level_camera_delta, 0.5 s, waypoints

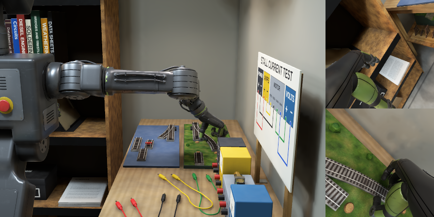R 199 482 1408, -1 100 1, 99 0 12, 23, tips 17 20 106, 17 73 107, 6 44 65, -10 41 57, -22 41 51. L -489 400 1507, -1 100 0, -53 -1 -85, 96, tips 15 12 123, 21 -106 124, 4 -106 125, -12 -107 122, -28 -104 102. Base. Camera 509, 0 24 97, 100 0 0

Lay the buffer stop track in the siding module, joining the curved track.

R500453499500499500499t500499500i500500500m500499509r500500506l500499505 L500500500500500500500t500500500i500500500m500500500r500500500l500500500 B500500500
